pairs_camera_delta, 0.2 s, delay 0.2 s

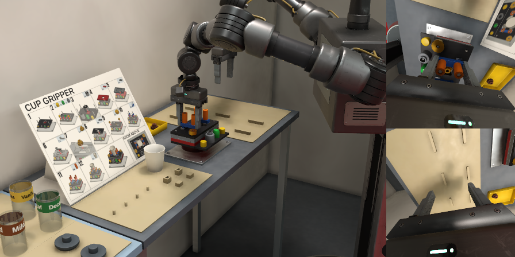R 113 -189 1925, 0 92 38, -53 32 -78, 80. L -13 -17 1690, 0 93 38, -85 -20 48, 55. Base. Camera 728, 0 -92 -38

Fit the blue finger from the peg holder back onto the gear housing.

L: position x=+0 y=+6 z=+3 rotation rx=+0.0 ry=-0.1 rz=+0.0 grip=-6
